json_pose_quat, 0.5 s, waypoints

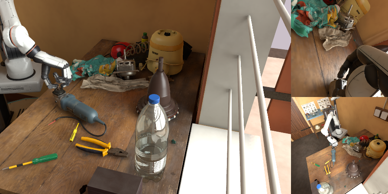R 376 -487 824, 7 -28 -96, 97 25 0, 0, tips 24 54 155, 26 80 157, 9 61 105, -14 57 94, -31 55 84. Base. Camera 589 -1586 1511, 14 81 -56, 99 -15 3
{"arm": {"position": [0.376, -0.487, 0.824], "rotation": [0.113, 0.605, 0.783, -0.090], "gripper": 0.000, "thumb": [0.024, 0.054, 0.155], "index": [0.026, 0.080, 0.157], "middle": [0.009, 0.061, 0.105], "ring": [-0.014, 0.057, 0.094], "little": [-0.031, 0.055, 0.084]}, "base": [0.000, 0.000, 0.000]}

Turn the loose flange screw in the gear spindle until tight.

{"arm": {"position": [0.374, -0.487, 0.824], "rotation": [0.096, 0.718, 0.681, -0.104], "thumb": [0.025, 0.059, 0.152], "index": [0.027, 0.074, 0.154], "middle": [0.009, 0.061, 0.101], "ring": [-0.014, 0.057, 0.090], "little": [-0.029, 0.056, 0.081]}}
